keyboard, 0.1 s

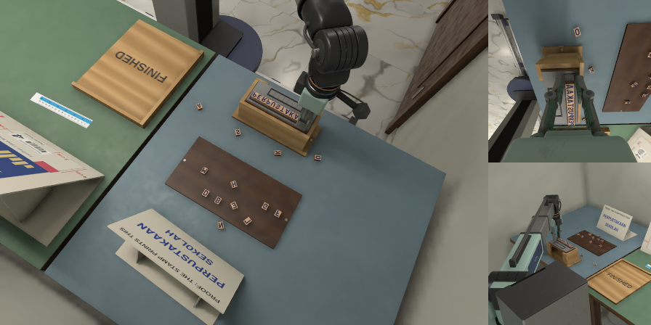R 187 635 370, 0 100 0, -50 0 -87, 22. Camera 743, 7 92 37, 100 -7 0

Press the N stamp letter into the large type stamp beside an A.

> z8
